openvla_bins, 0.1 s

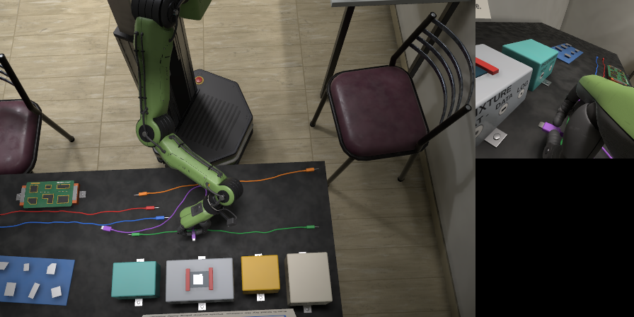R -140 237 1441, -8 62 78, -98 9 -17, 2, tips 18 34 106, 18 57 109, 6 46 63, -10 44 56. Base. Camera 1471, -2 -37 -93

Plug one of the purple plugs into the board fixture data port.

127 131 129 128 129 129 0 128 130 127 128 126 127 128 128 128 128 128 128 128 128 128
